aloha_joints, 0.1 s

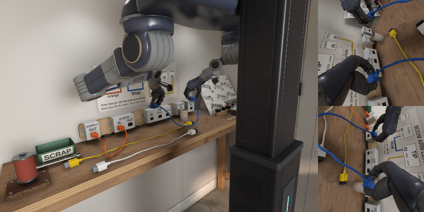R joints 93 103 -110 119 87 -21 -35, 431 -332 1057, 38 -28 -88, 60 80 0, 25, tips 15 27 125, 24 67 126, 6 67 125, -10 43 56, -22 42 51. L joints 10 71 -85 93 40 -63 6, 503 -98 1044, 44 15 -88, -32 95 0, 25, tips 15 -27 124, 24 -66 126, 6 -67 125, -10 -43 56, -22 -41 51. Torso joints 674. Base. Camera -293 466 1250, 78 -58 -21, -61 -79 -6
[0.183, 1.244, -1.475, 1.625, 0.694, -1.097, 0.103, 0.26, 0.015, -0.027, 0.124, 0.024, -0.066, 0.126, 0.006, -0.067, 0.125, -0.010, -0.043, 0.056, -0.022, -0.041, 0.051, 1.615, 1.794, -1.919, 2.077, 1.510, -0.371, -0.610, 0.26, 0.015, 0.027, 0.125, 0.024, 0.067, 0.126, 0.006, 0.067, 0.125, -0.010, 0.043, 0.056, -0.022, 0.042, 0.051, 0.674, 0.000, 0.000, 0.000]

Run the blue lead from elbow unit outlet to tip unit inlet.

[0.157, 1.259, -1.479, 1.536, 0.816, -0.970, -0.087, 0.11, 0.017, -0.044, 0.119, 0.023, -0.057, 0.123, 0.006, -0.060, 0.123, -0.010, -0.043, 0.055, -0.021, -0.041, 0.051, 1.610, 1.725, -1.874, 2.023, 1.763, -0.451, -0.974, 0.11, 0.017, 0.045, 0.120, 0.023, 0.059, 0.123, 0.006, 0.058, 0.122, -0.011, 0.043, 0.055, -0.022, 0.041, 0.051, 0.673, 0.000, 0.000, 0.000]
